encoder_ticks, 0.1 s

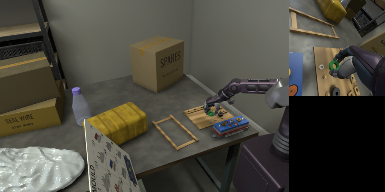R joints 103 39 -110 88 107 -41 -12, 569 -84 59, 1 0 -100, 58 81 0, 27, tips 13 19 104, 20 57 105, 5 58 105, -8 34 48, -18 34 43. Torso joints 480. Base. Camera -256 405 741, 84 -14 -52, -20 -98 -7
3215,2491,791,3050,3268,1578,1912,27,13,19,104,20,57,105,5,58,105,-8,34,48,-18,34,43,480,0,0,2048

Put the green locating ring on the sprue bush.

3298,2525,703,3165,3154,1623,2152,12,15,40,98,19,48,102,5,47,101,-8,34,48,-18,34,43,481,0,0,2048
